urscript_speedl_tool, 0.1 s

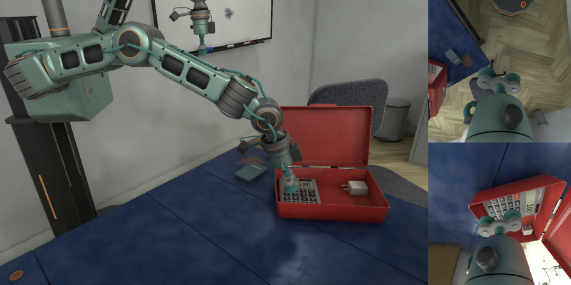R 164 405 599, 33 94 -6, 16 0 99, 40. L -48 139 1034, 0 100 0, 3 0 100, 40. Camera 1228, -3 43 90, 100 6 0

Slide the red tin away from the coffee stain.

speedl(in_tool([0.012, 0.004, 0.024, 0.00, 0.00, 0.00]), a=5) # right
rq_move(0) # right
speedl(in_tool([0.000, 0.000, 0.000, 0.00, 0.00, 0.00]), a=5) # left
rq_move(0) # left
